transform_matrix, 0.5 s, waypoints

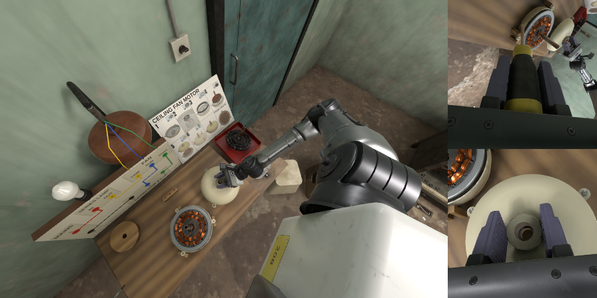R 313 -209 923, 56 59 -57, 73 -69 0, 39. L 374 383 1064, 9 -70 -71, 24 -67 70, 29. Base. Camera 192 -52 1674, 23 -37 -90, -85 -53 0
right matrix: 0.398 0.725 0.562 0.313 0.415 -0.688 0.595 -0.209 0.818 -0.003 -0.575 0.923; gripper: 0.039
left matrix: 0.968 0.236 0.088 0.374 0.228 -0.674 -0.703 0.383 -0.107 0.700 -0.706 1.064; gripper: 0.029
base: 0.000 0.000 0.000

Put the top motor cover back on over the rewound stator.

right matrix: 0.394 0.726 0.563 0.316 0.414 -0.688 0.597 -0.160 0.821 -0.002 -0.571 1.014; gripper: 0.000
left matrix: 0.968 0.235 0.089 0.375 0.228 -0.674 -0.703 0.383 -0.106 0.701 -0.706 1.065; gripper: 0.000
